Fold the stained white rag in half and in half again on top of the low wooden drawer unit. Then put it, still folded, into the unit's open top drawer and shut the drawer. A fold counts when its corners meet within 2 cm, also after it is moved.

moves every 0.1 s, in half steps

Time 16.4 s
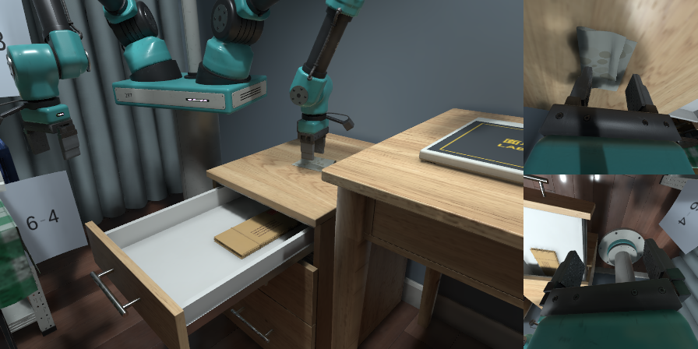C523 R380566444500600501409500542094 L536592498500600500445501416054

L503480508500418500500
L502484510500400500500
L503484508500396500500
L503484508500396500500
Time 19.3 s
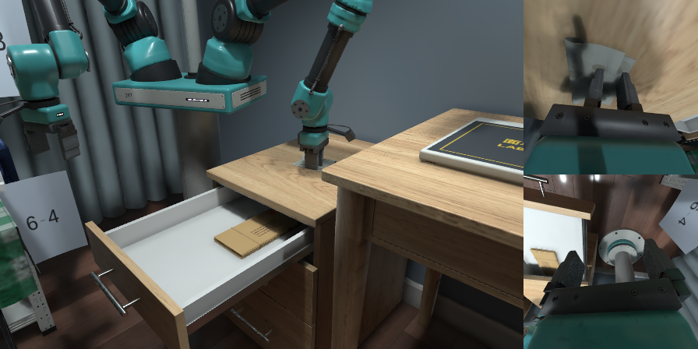C523 R380566444500600501409500542094 L537600496501600501449501414024

L504504506503500499490
L504504506
L504504506503500499490
L504504506503500499493
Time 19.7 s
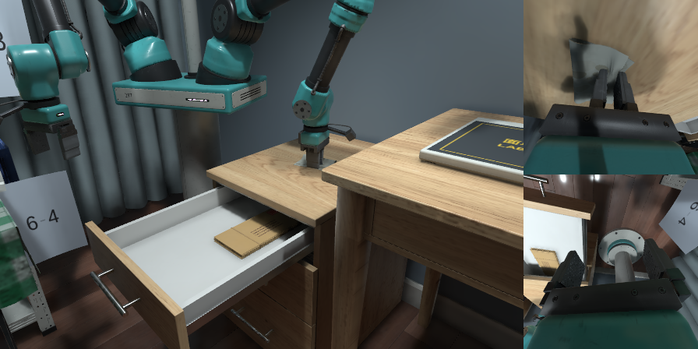C523 R380566444500600501409500542094 L538600497501600503449503414014

L502504505503500499493
L502504505503500499493
hold
hold
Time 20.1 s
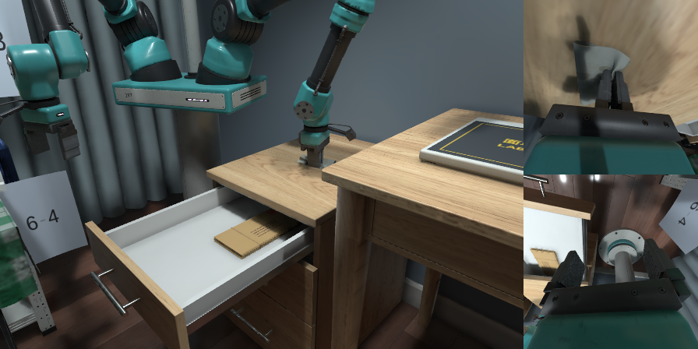C523 R380566444500600501409500542094 L538600498502600504449504414005

hold
hold
L500504500502500501507
L498500499
L497498497500500500516
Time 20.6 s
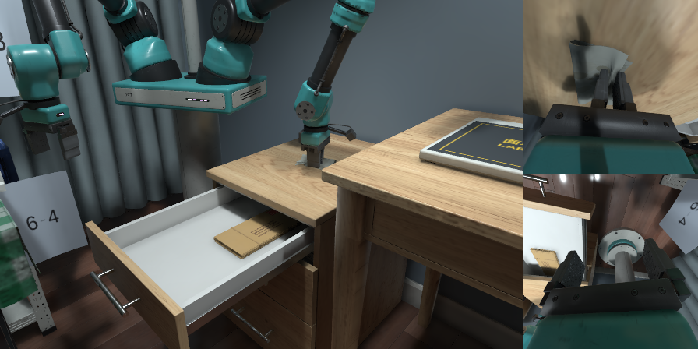C523 R380566444500600501409500542094 L538600498502600504449505414012

L495498491
L494496489500500500515
L494494489
L493490490500500500508
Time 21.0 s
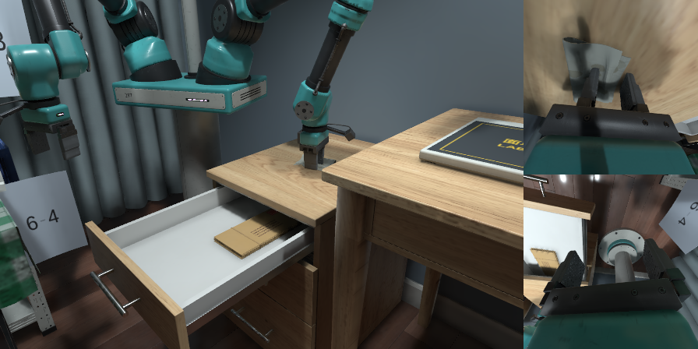C523 R380566444500600501409500542094 L537600495502600504449505414035

L496484494
L499478497
L502472501
L503472503
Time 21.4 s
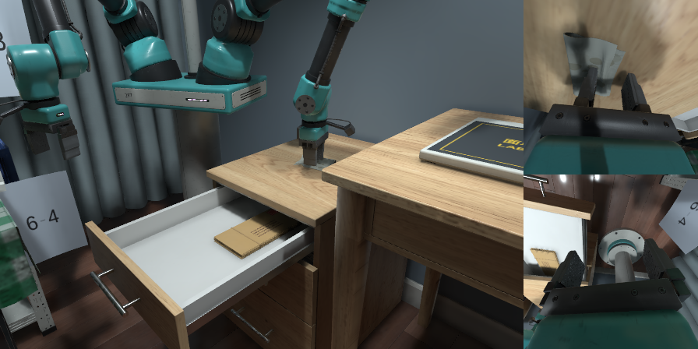C523 R380566444500600501409500542094 L537595495502600504449505414040

hold
L499500502
hold
hold
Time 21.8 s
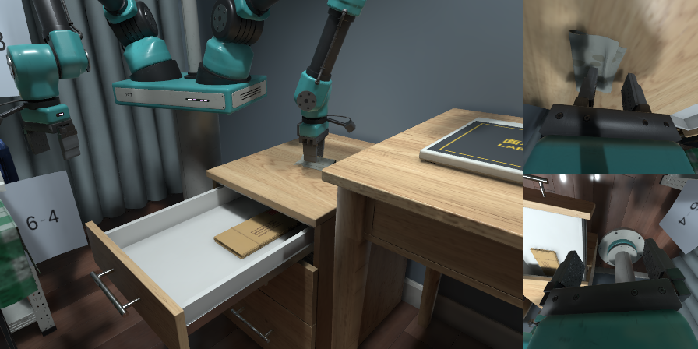C523 R380566444500600501409500542094 L537593495502600504449505414040

hold
L515506500492500503482
L527512499483500508479
L518514499487500509500
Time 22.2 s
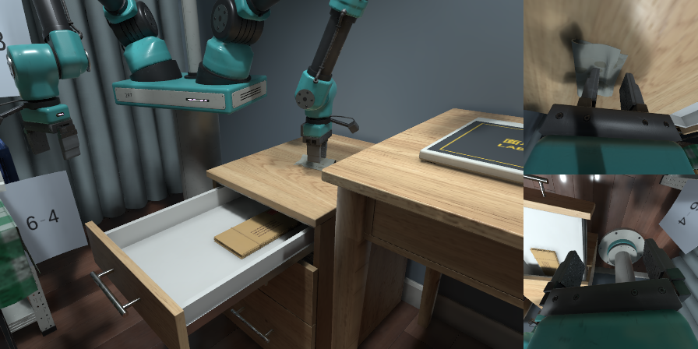C523 R380566444500600501409500542094 L539594495500600500449500414034

L504514500
L501514498
L500514500
L500512500
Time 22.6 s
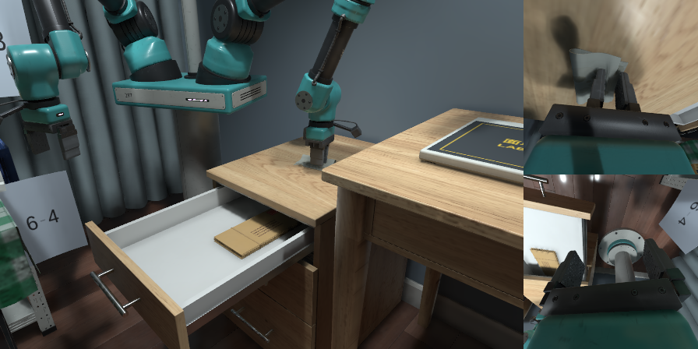C523 R380566444500600501409500542094 L540597495497600496449495414019

L498510499
L499510497
L499508497
L500504500
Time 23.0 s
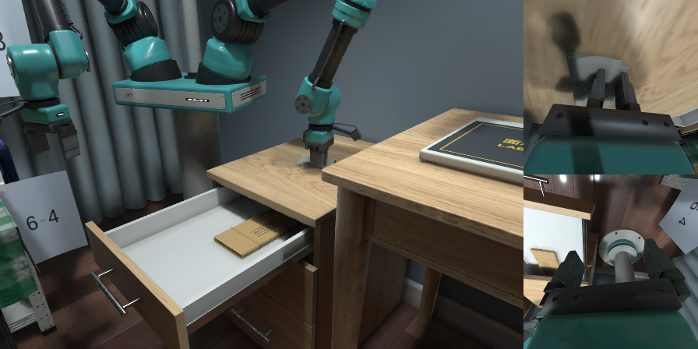C523 R380566444500600501409500542094 L540600494497600496449495414019

L501502503500500500495
hold
L501502503500500500495
L503502503
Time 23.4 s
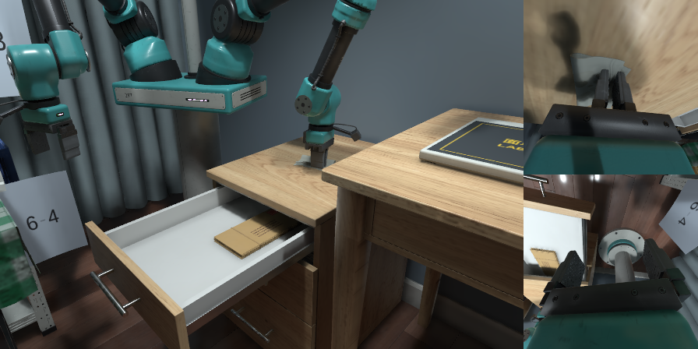C523 R380566444500600501409500542094 L540600495497600496449495414009

L502502505500500500495
L502502505500500500495
L502502505
hold
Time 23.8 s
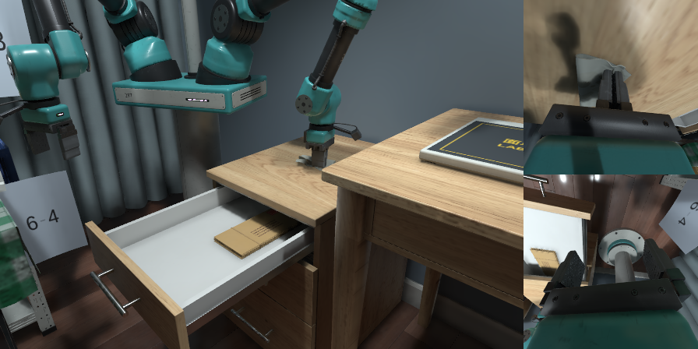C523 R380566444500600501409500542094 L541600496497600496449495414003

L501502503
hold
L502502501
hold
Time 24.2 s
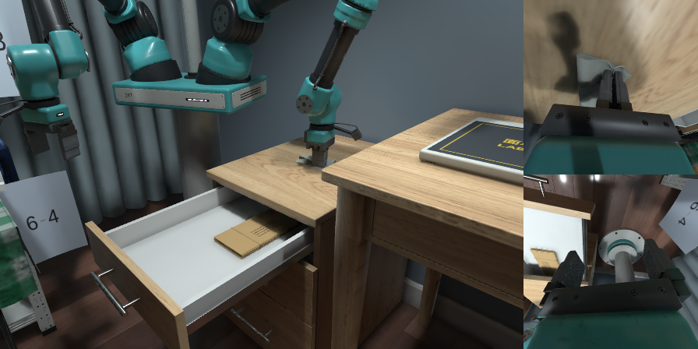C523 R380566444500600501409500542094 L541600496497600496449495414003

L501502503
hold
L500502500
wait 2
L500504500507500494500
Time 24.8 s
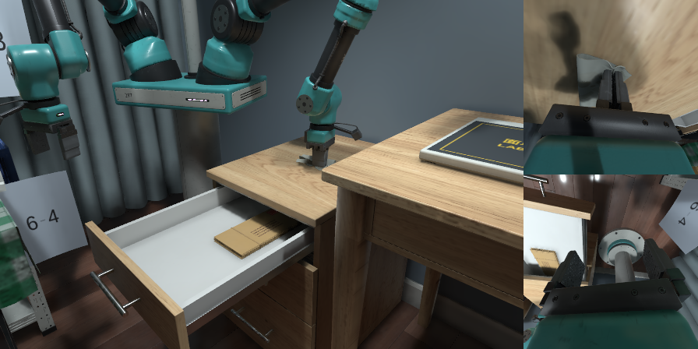C523 R380566444500600501409500542094 L541600497497600496449495414003

L499504497513500491509
L496504494512500492500
L495504491508500497507
L495504491
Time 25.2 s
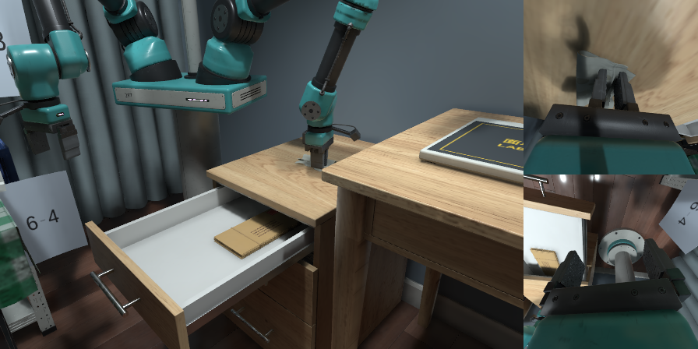C523 R380566444500600501409500542094 L541600496503600504449505414016

L495504491499500502505
L496504494
L496506494497500501504
hold
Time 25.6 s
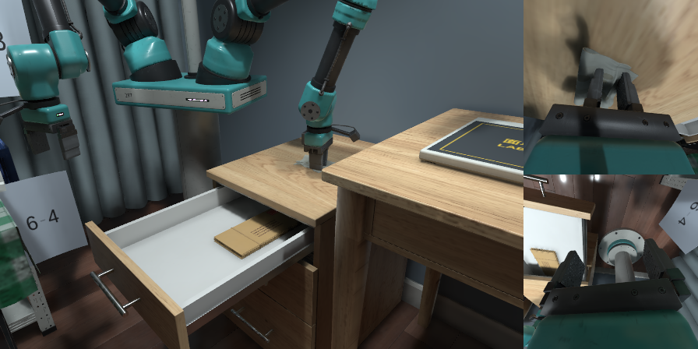C523 R380566444500600501409500542094 L540600494502600503449503414024

L497504497
hold
hold
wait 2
L500498500
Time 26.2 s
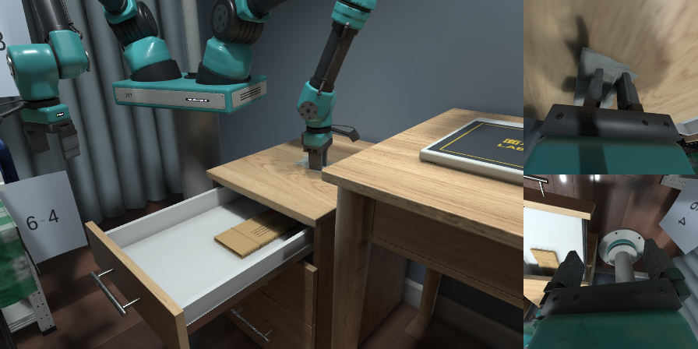C523 R380566444500600501409500542094 L540600494502600502449503414025

L498490499502500501503
L498482499
L500476500500500500508
L500470500
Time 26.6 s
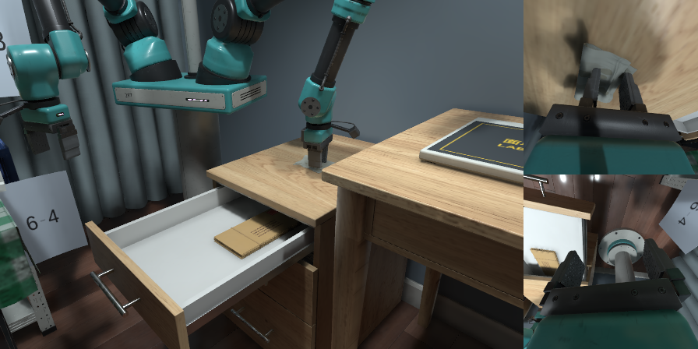C523 R380566444500600501409500542094 L540597494502600503449504414036

L500470500499494502504
L500476504499462502500
L499482513498428499505
L498484514498412499500
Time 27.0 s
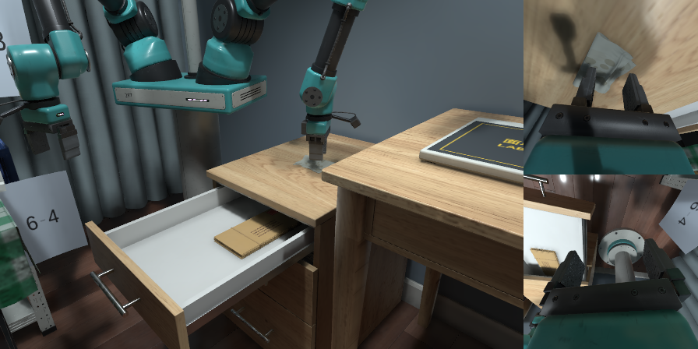C523 R380566444500600501409500542094 L539591495501600502475502403045

L496486514498408499504
L496486514500408500500
L496484514500408500505
L499484513498408499500
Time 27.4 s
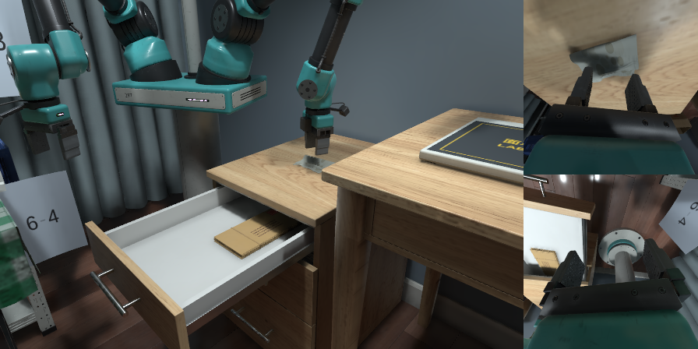C523 R380566444500600501409500542094 L539588498500600501542501409054

L499486513498414499500
L499496508498448499500
L498502504500482500500
hold
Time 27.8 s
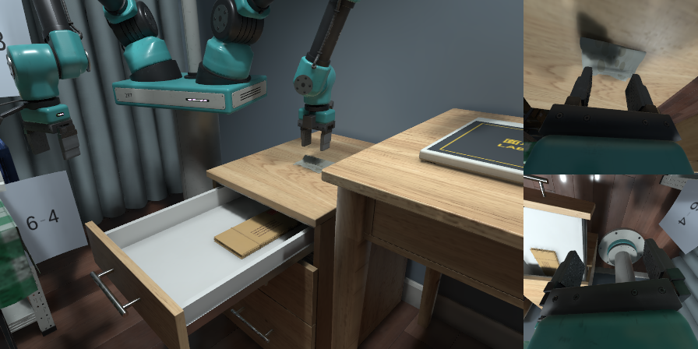C523 R380566444500600501409500542094 L538587500500600500575500434054

L500502500500500500500
hold
hold
L511510476503506503487
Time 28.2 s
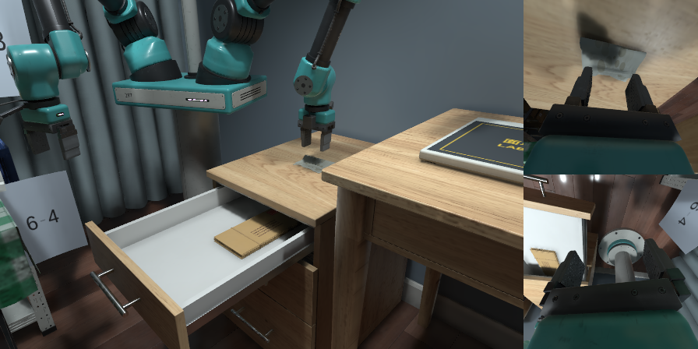C523 R380566444500600501409500542094 L538587500500600500575500434054

L521518454505510504474
L520518456505510504500
L513512471
L509508480501504503500
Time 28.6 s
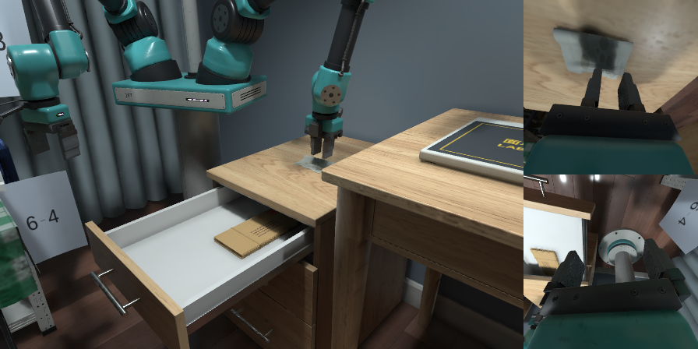C523 R380566444500600501409500542094 L542590492498600504571504430028

L508506482501504503500
L510508478501504503500
L510508478501506503500
L511510481501504503492
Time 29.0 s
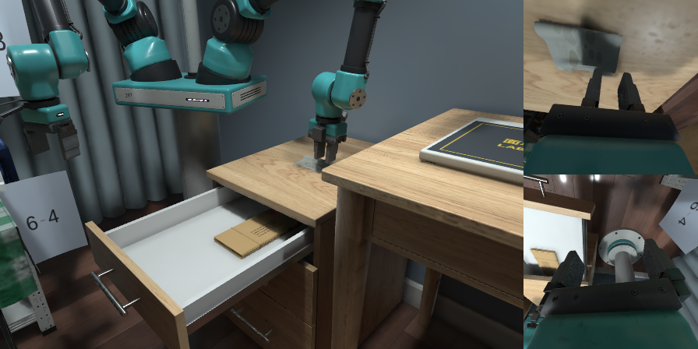C523 R380566444500600501409500542094 L544592488496600505569506427028

L508516488
L503524497
L499522502
L500518500
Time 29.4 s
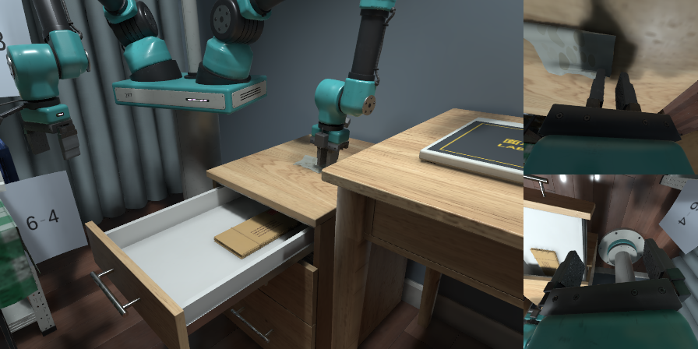C523 R380566444500600501409500542094 L544596486495600505568507427020

L500512500
L500508500
hold
hold
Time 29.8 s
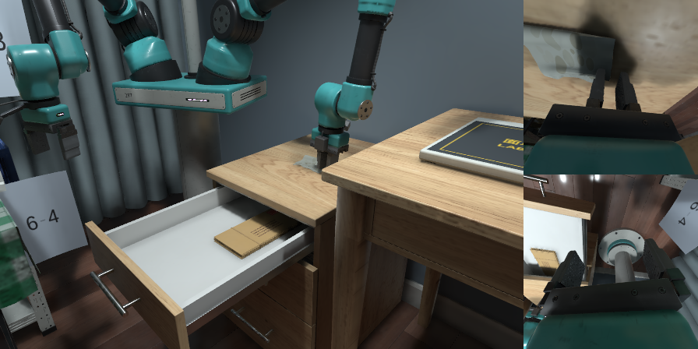C523 R380566444500600501409500542094 L545598486495600505568507427020

L494504499
L490508498
L494510499
L497508501
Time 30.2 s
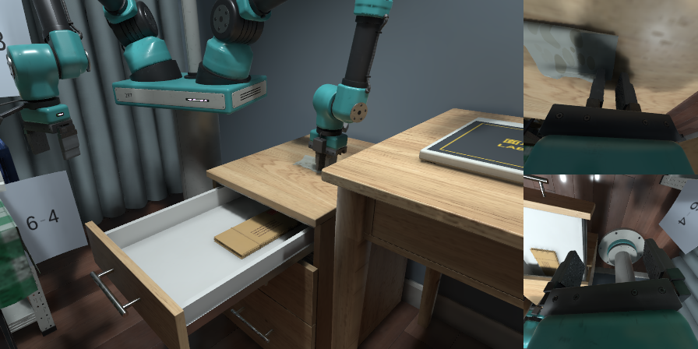C523 R380566444500600501409500542094 L543600486495600505568507427020

L500506500
L500506500502502501500
hold
L500502500499500502495
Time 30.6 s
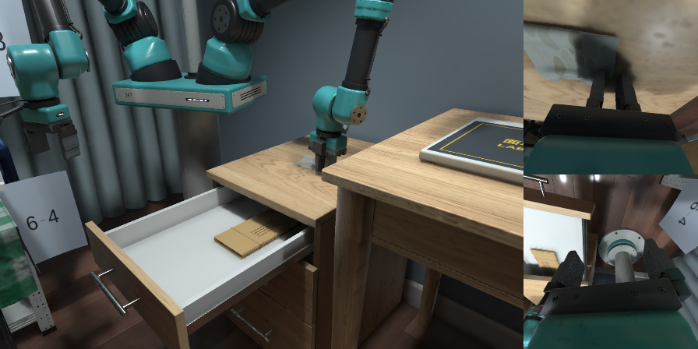C523 R380566444500600501409500542094 L543600486495600506568507427020

L499502502
L497502503500500500491
L497502503
L497502503500500500495
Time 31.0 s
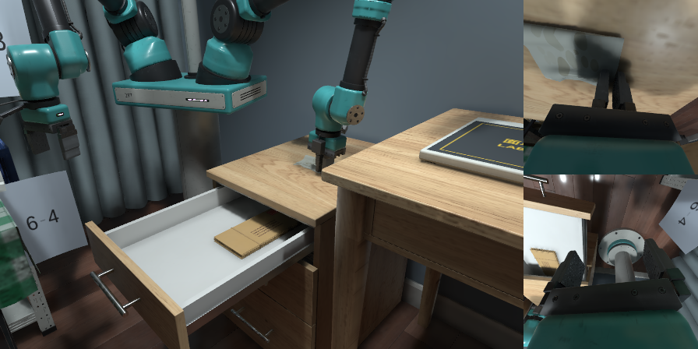C523 R380566444500600501409500542094 L543600487495600506568508427010

L496502505500500500495
hold
L498502504
hold
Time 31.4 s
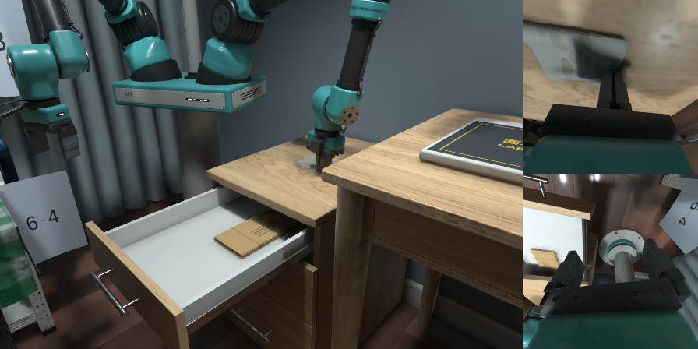C523 R380566444500600501409500542094 L542600488495600506567508427002

L499502502
hold
hold
L497502501
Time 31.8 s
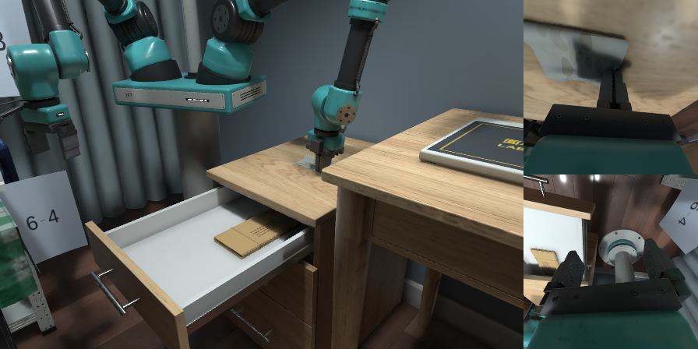C523 R380566444500600501409500542094 L542600488495600505568507427002

hold
L500502500
hold
hold
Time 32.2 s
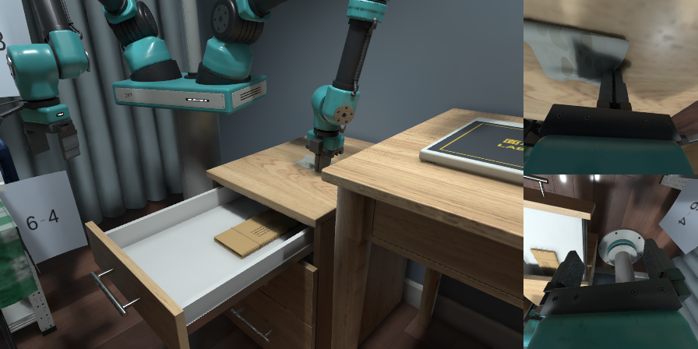C523 R380566444500600501409500542094 L542600488495600505567507427002

L501500498
L500496500
L499490502
L498486499497500497500
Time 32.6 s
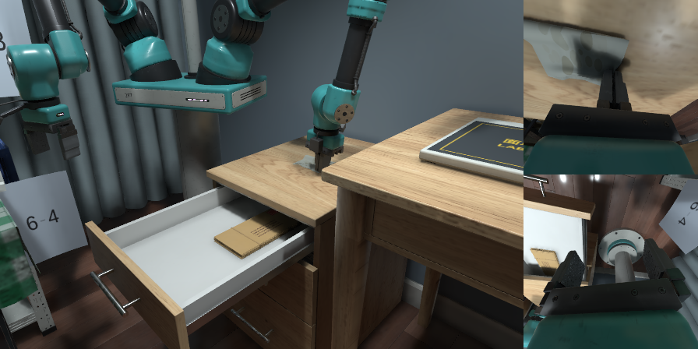C523 R380566444500600501409500542094 L542599488495600505568507427002

L495486498496504494500
L490490493494506495500
L488494492494506495500
L488500492495506496500
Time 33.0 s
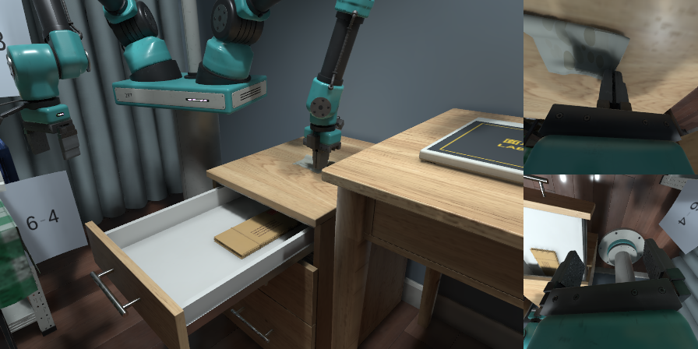C523 R380566444500600501409500542094 L540597487498600501566502424002

L492506494497506497500
L493508497
L496506498500502500500
L498504499
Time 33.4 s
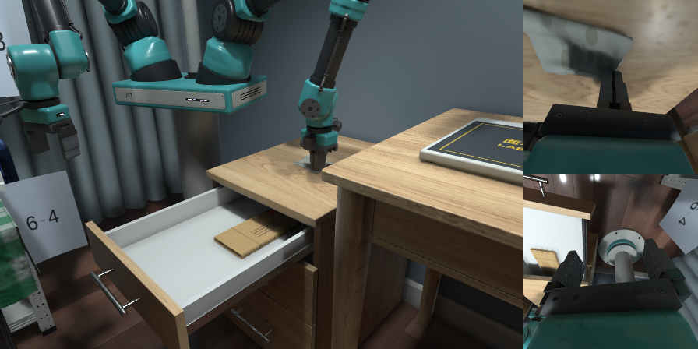C523 R380566444500600501409500542094 L538598486500600500563500422002

hold
hold
hold
L500492500
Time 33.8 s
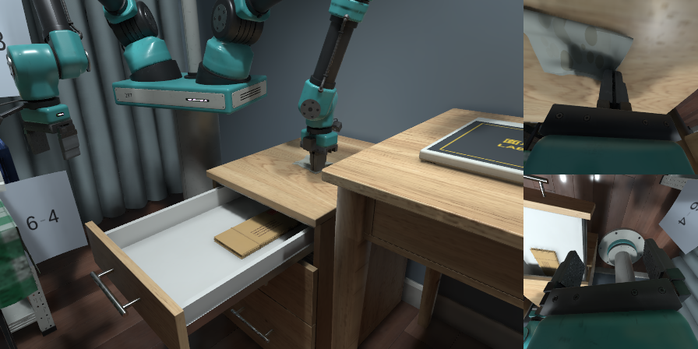C523 R380566444500600501409500542094 L538598486500600500563500422002

L500486500
L501482498
L499484497
L498486499500502500500
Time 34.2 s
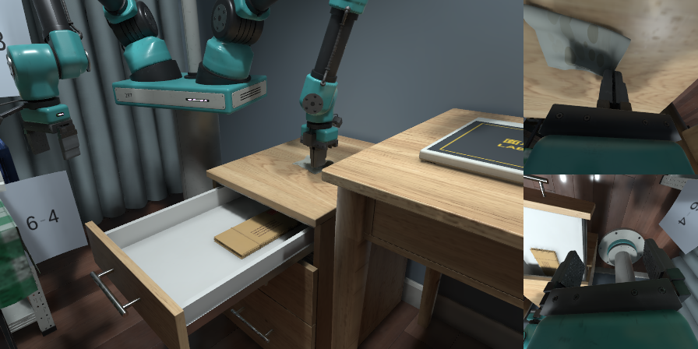C523 R380566444500600501409500542094 L538595486500600500563500422002

L497492501
hold
hold
hold
L497504497
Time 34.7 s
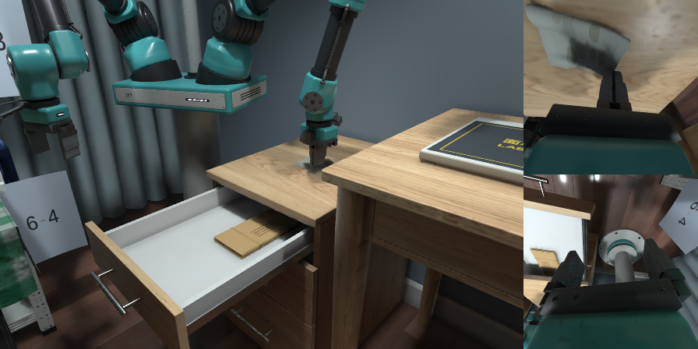C523 R380566444500600501409500542094 L538594486500600500562500422002

L494508493
L493510492
L492510490
L490506489
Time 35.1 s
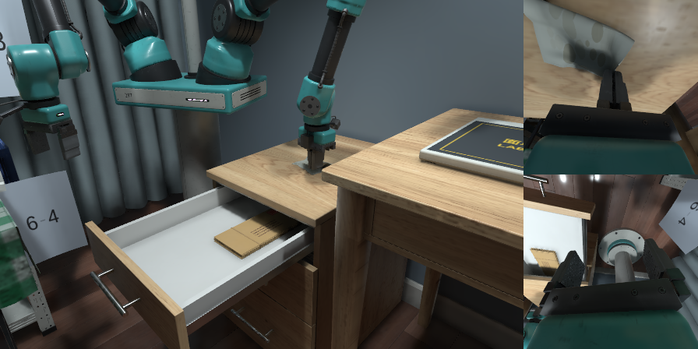C523 R380566444500600501409500542094 L536596484500600500562500422002

L490502489
hold
L497500497
hold
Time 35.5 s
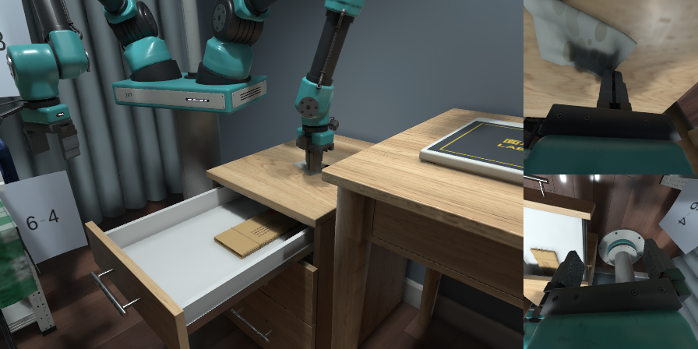C523 R380566444500600501409500542094 L535596482500600500562500422002

hold
hold
L499506502
L500512500500500500512
L501512498
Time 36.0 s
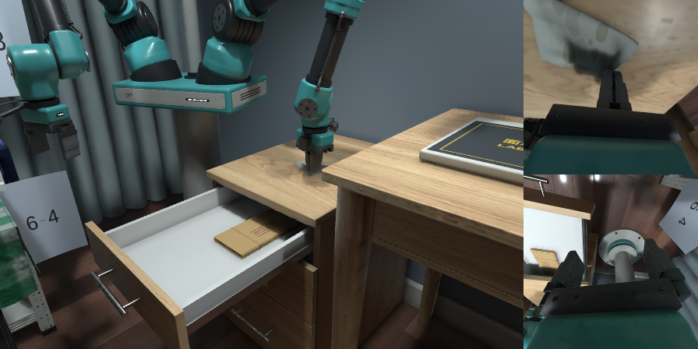C523 R380566444500600501409500542094 L535597482500600500562500422002

L503506497500500500519
L504500495
L505494494500500500512
L504484495
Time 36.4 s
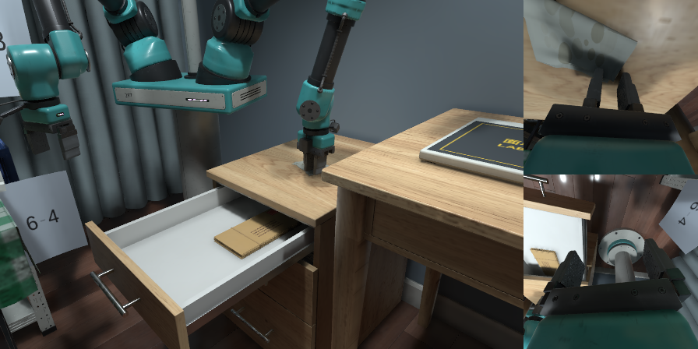C523 R380566444500600501409500542094 L535598482500600500562500422025

L503476499500506500510
L503480503500538500500
L506486505500572500508
L507490508500588500500
